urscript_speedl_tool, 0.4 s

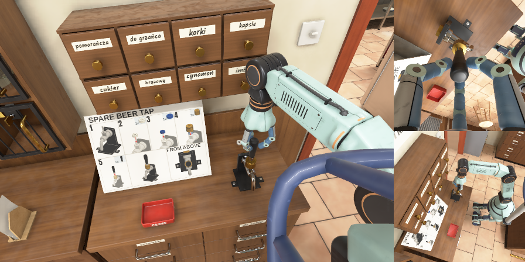R 145 526 477, 0 100 0, 22 0 -98, 25, tips 0 -21 148, 19 10 148, -17 10 147. Base. Camera 746, -4 69 72, 100 6 0

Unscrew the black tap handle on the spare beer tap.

speedl(in_tool([0.000, -0.001, 0.003, 0.01, 0.00, 1.82]), a=5)
rq_move(191)
set_thumb([0.000, -0.009, -0.001])
set_index([0.008, 0.005, -0.002])
set_middle([-0.010, 0.004, 0.001])
set_base([0.000, 0.000, 0.000])
